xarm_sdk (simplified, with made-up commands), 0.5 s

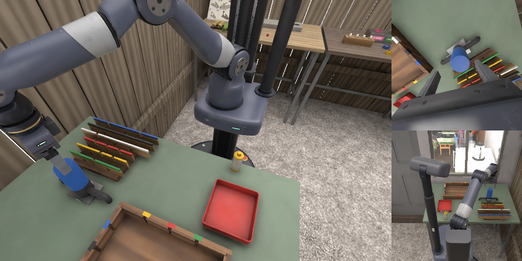R 593 -301 189, 0 0 -100, -29 -96 0, 84. Base. Camera 715 136 590, -64 -26 -72, -38 92 0
arm.set_servo_cartesian([592.9, -301.1, 189.0, -179.8, -0.1, -16.8])
arm.set_gripper_position(649)
base.move(0.0, 0.0, 0.0)

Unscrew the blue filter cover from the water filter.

arm.set_servo_cartesian([588.8, -308.9, 146.1, -179.9, -0.2, -17.5])
